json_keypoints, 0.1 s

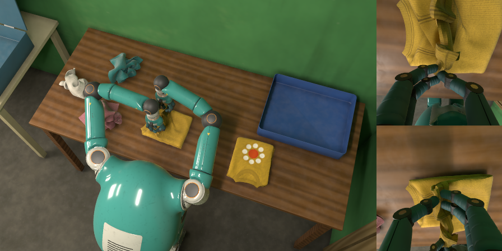R 515 78 93, 0 0 -100, -4 -100 0, 1, tips 0 -8 142, 12 10 145, -12 9 145. L 382 74 94, 0 0 -100, 0 -100 0, 0, tips 0 5 142, 12 -9 145, -12 -4 144. Base. Camera -336 -416 1775, 42 18 -89, 34 -94 -3
{"right": {"points": [514.8, 77.7, 213.4, 514.9, 87.9, 93.4, 514.2, 67.3, 93.4], "thumb": [0.0, -8.2, 142.4], "index": [11.5, 9.7, 145.1], "middle": [-11.5, 9.4, 144.9]}, "left": {"points": [381.3, 74.2, 213.6, 381.7, 64.4, 93.5, 381.6, 84.4, 93.6], "thumb": [0.0, 5.3, 142.1], "index": [11.5, -9.1, 145.4], "middle": [-11.5, -4.4, 144.2]}, "base": [0.0, 0.0, 0.000]}

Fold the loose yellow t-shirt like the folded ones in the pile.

{"right": {"points": [515.3, 91.6, 192.7, 515.7, 101.8, 72.8, 515.0, 81.8, 72.7], "thumb": [0.0, 8.3, 133.7], "index": [11.5, -4.7, 138.7], "middle": [-11.5, -5.5, 137.9]}, "left": {"points": [382.3, 88.4, 193.7, 382.7, 78.6, 73.7, 382.7, 98.6, 73.8], "thumb": [0.0, -10.7, 133.1], "index": [11.5, 6.3, 138.0], "middle": [-11.5, 8.0, 138.1]}, "base": [0.0, 0.1, 0.000]}
